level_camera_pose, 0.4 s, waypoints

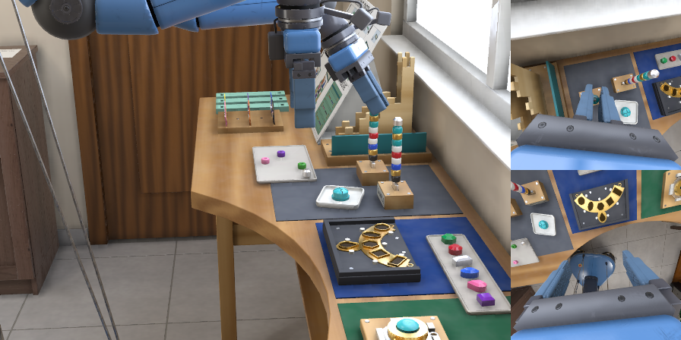R 60 326 1136, 2 100 0, 2 0 -100, 94. L 215 404 1424, 50 85 -19, -35 0 -94, 15. Base. Camera 553, -1 35 94, 100 3 0
R515581534502600500502500400094 L554601606550585481465500406015 B500500500

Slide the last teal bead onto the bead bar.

L554601606550585482465500406031
